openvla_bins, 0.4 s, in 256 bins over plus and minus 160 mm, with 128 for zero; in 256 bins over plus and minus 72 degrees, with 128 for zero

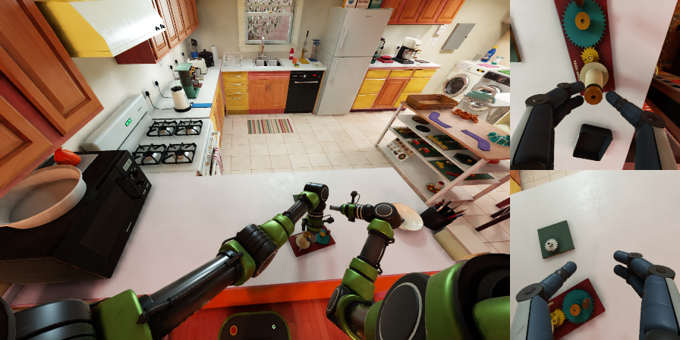R 422 192 843, 6 16 99, 99 13 -8, 54, tips 0 -36 146, 12 35 147, -12 35 147. L 242 294 783, 0 69 72, 2 72 -69, 31, tips 0 24 145, 12 -23 147, -12 -23 146. Base. Camera 1808, 1 -69 -72

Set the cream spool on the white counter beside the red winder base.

128 128 128 128 128 128 111 128 128 128 128 128 128 128 128 128 128 128 128 128 128 128 63 128 128 128 128 128 128 128 128 128 128 128 128
